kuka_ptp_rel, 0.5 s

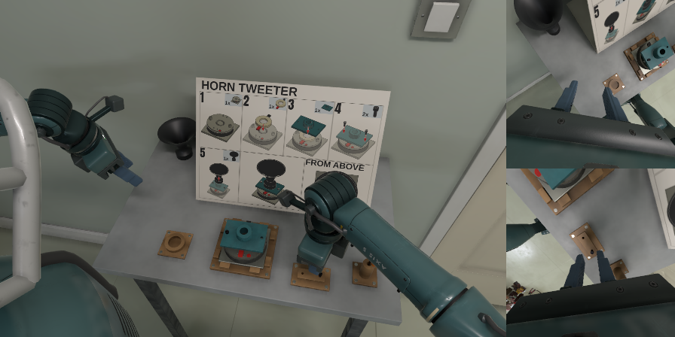R joints 76 56 -83 116 -99 89 -24, 406 -232 71, 0 -1 -100, 99 -12 1, 24. L joints 84 62 -76 131 -99 81 37, 400 179 173, 31 -20 -93, -54 -84 0, 47. Torso joints 355. Base. Camera 72 -273 709, 60 30 -74, 40 -91 -5

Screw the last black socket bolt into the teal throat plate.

R: PTP_REL {A1 -1.35, A2 1.24, A3 -0.74, A4 -0.41, A5 -1.16, A6 -1.87, A7 -8.43}
L: PTP_REL {A1 0.03, A2 -0.03, A3 0.00, A4 0.04, A5 -0.01, A6 0.04, A7 0.07}
